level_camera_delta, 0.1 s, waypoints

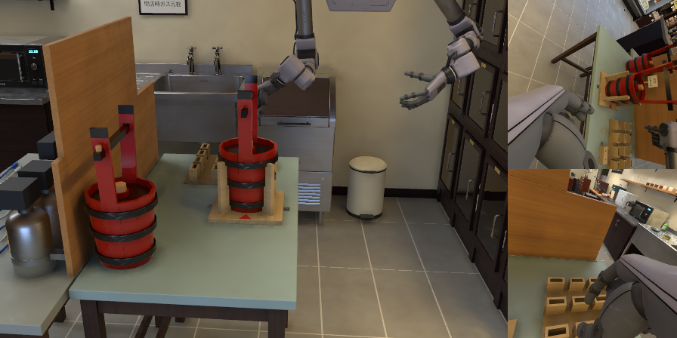R 0 541 1923, -21 95 -21, -80 -4 60, 13, tips 15 26 124, 22 65 124, 5 43 73, -11 40 65, -27 37 59. L 541 434 1910, -91 8 40, 24 -67 70, 96, tips 15 12 123, 26 -105 124, 5 -106 125, -16 -106 122, -40 -102 103. Base. Camera 795, 0 37 93, 100 0 0

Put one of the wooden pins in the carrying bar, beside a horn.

R499516504502506498508t500495501i500506501m500500502r500500499l500500499 L500501500500500500500t500500500i500500500m500500500 B500500500
